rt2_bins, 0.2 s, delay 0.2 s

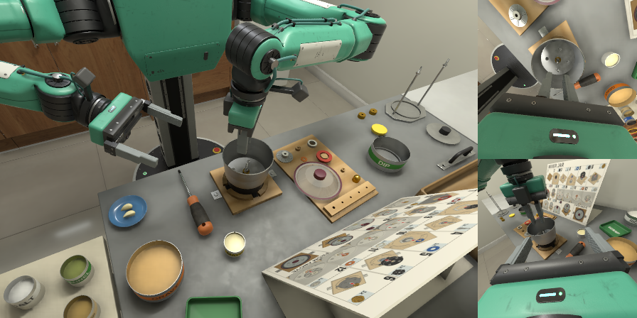R 509 -167 182, 63 73 -26, 76 -65 0, 110. L 551 -8 146, -1 0 -100, 73 -68 -1, 23. Base. Camera 906 -230 550, -58 35 -74, 46 89 6

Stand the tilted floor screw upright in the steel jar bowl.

0 128 128 128 128 128 128 0 127 127 110 128 128 128 202 128 128 128
